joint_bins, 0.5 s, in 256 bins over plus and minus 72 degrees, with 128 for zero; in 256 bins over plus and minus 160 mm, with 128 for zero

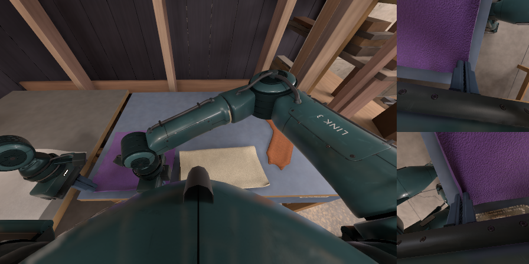R joints 87 -11 -104 102 86 -78 23, 251 121 801, -1 -2 -100, 100 0 -1, 3. L joints 94 103 -114 135 87 -71 -60, 243 344 804, -3 -22 -98, -100 1 3, 2. Torso joints 320. Base. Head 0 50. Camera 106 0 1243, 64 0 -77, 0 -100 0

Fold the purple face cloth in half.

138 131 153 130 154 112 127 0 143 131 155 131 161 85 132 0 128 128 128 128 128 128
